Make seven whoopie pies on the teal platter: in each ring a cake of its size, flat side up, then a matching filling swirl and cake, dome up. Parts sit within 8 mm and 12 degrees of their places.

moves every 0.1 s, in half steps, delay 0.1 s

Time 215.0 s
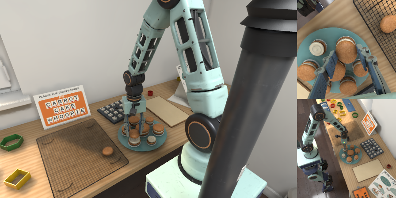C530 R486641409499600499404499471051e517496374

hold
R500510500
R500520500
R500530500
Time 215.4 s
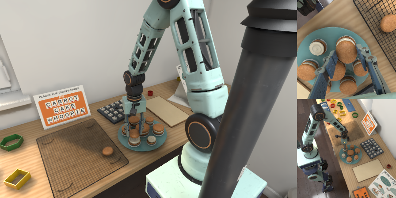C530 R486642409499600500404499471050e517496375

R502534499
R500526500
R500512500
R500504500
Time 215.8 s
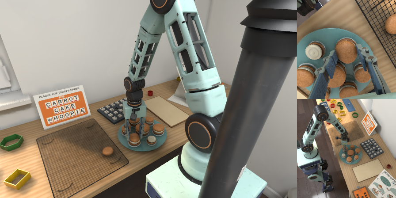C530 R486648409500600500404499471050e514499379

hold
hold
hold
R500502500500500500520
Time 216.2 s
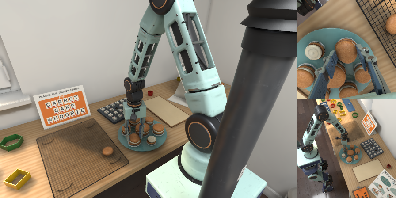C530 R486648409500600500404500471050e513499379

hold
hold
hold
hold
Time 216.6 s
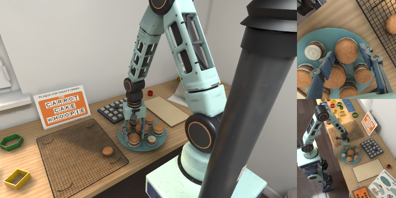C530 R486649409500600500404500471069e513500379

hold
R500494500
R500482500
R494466496
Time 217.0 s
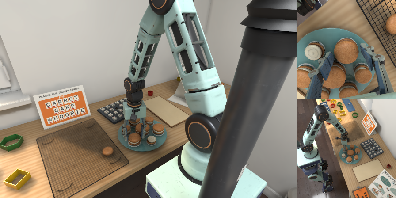C530 R486648409500600500404500471070e514499379

R484452490500496500500
R466452480500488500500
R443466466500480500500
R424484455499474498496
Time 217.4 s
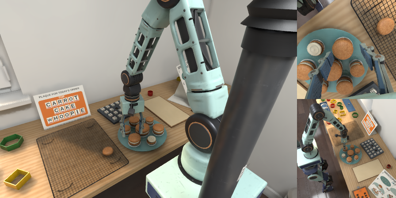C530 R482639407499600500405499467070e517495372

R417500452499472498500
R419518453500472500500
R427538457498476501500
R443542466499482503500
